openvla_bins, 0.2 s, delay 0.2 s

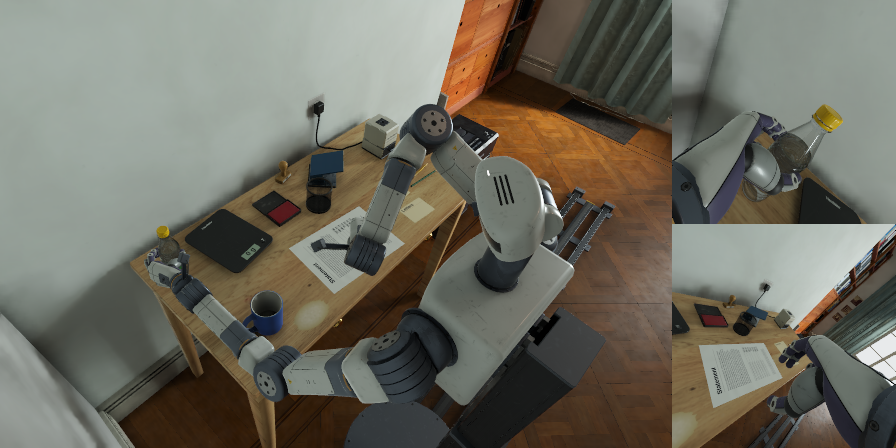R 51 53 1109, -4 43 90, 12 -89 43, 54, tips 15 12 125, 24 81 125, 6 81 126, -10 40 66, -21 39 59. L -496 87 1263, -11 -46 88, 99 -3 12, 54, tips 15 -12 124, 24 -81 125, 6 -82 125, -10 -43 56, -22 -42 51. Base. Camera 1145, 7 -67 -73

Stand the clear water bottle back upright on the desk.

128 128 128 128 128 128 143 128 128 128 128 128 128 128 128 128 128 128 128 128 128 128 128 128 128 128 128 128 174 128 134 128 128 122 128 128 122 128 128 128 128 128 128 128 128 128 128
